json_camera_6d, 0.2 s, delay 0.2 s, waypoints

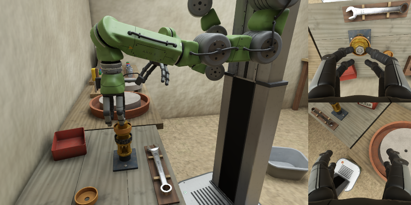R -6 -109 961, -29 94 -16, -78 -13 61, 126, tips 18 -74 147, 18 74 147, -18 74 147, -18 -74 147. L -120 52 615, 1 93 36, 8 36 -93, 27, tips 19 22 146, 18 -22 147, -18 -21 147, -18 22 147. Base. Camera 425, -1 -93 -36
{"right": {"position": [-0.006, -0.109, 0.961], "rotation": [-0.553, -0.303, -0.776, -0.783, -0.130, 0.609], "gripper": 0.126, "thumb": [0.018, -0.074, 0.147], "index": [0.018, 0.074, 0.147], "middle": [-0.018, 0.074, 0.147], "ring": [-0.018, -0.074, 0.147]}, "left": {"position": [-0.120, 0.052, 0.615], "rotation": [0.997, -0.040, 0.072, 0.082, 0.358, -0.930], "gripper": 0.027, "thumb": [0.019, 0.022, 0.146], "index": [0.018, -0.022, 0.147], "middle": [-0.018, -0.021, 0.147], "ring": [-0.018, 0.022, 0.147]}, "base": [0.000, 0.000, 0.000]}

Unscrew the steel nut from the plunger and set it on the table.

{"right": {"position": [-0.006, -0.109, 0.961], "rotation": [-0.553, -0.303, -0.776, -0.783, -0.131, 0.608], "gripper": 0.126, "thumb": [0.018, -0.074, 0.147], "index": [0.018, 0.074, 0.147], "middle": [-0.018, 0.074, 0.147], "ring": [-0.018, -0.074, 0.147]}, "left": {"position": [-0.114, 0.046, 0.628], "rotation": [0.672, 0.256, -0.694, -0.740, 0.251, -0.624], "gripper": 0.028, "thumb": [0.019, 0.021, 0.146], "index": [0.018, -0.022, 0.147], "middle": [-0.018, -0.021, 0.147], "ring": [-0.018, 0.021, 0.147]}, "base": [0.000, 0.000, 0.000]}
